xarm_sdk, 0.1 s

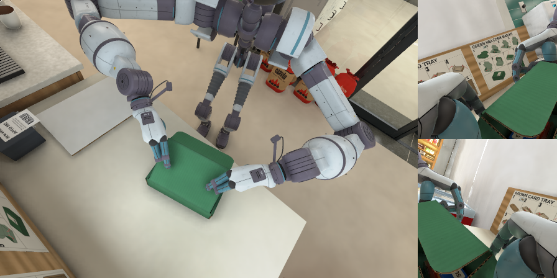R 763 -83 121, 27 42 -87, 75 48 46, 30, tips 23 24 153, 22 95 155, 9 54 93. L 786 110 122, 18 -47 -86, -63 62 -47, 30, tips 23 -23 154, 22 -94 155, 8 -54 93. Base. Camera 1017 52 740, -52 -4 -85, -33 93 16
right.set_servo_cartesian([763.0, -82.5, 120.9, 152.0, -10.8, 128.1])
right.set_gripper_position(217)
right.move_thumb(23.0, 23.7, 153.1)
right.move_index(21.7, 94.6, 154.7)
right.move_middle(8.8, 54.3, 93.3)
left.set_servo_cartesian([786.4, 109.6, 121.7, -151.5, -10.5, -140.5])
left.set_gripper_position(217)
left.move_thumb(22.7, -23.2, 153.7)
left.move_index(21.9, -93.7, 154.7)
left.move_middle(8.0, -54.3, 93.5)
base.move(0.0, 0.0, 0.0)

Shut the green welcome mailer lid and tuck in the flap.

right.set_servo_cartesian([763.3, -83.3, 114.1, 151.1, -11.2, 127.1])
right.set_gripper_position(203)
right.move_thumb(22.0, 24.7, 153.1)
right.move_index(21.8, 93.1, 154.7)
right.move_middle(8.8, 54.4, 92.6)
left.set_servo_cartesian([786.7, 110.1, 116.2, -150.8, -10.7, -140.0])
left.set_gripper_position(205)
left.move_thumb(22.6, -24.4, 152.9)
left.move_index(21.8, -93.0, 154.7)
left.move_middle(7.9, -54.3, 93.6)
base.move(-0.1, -0.1, 0.0)
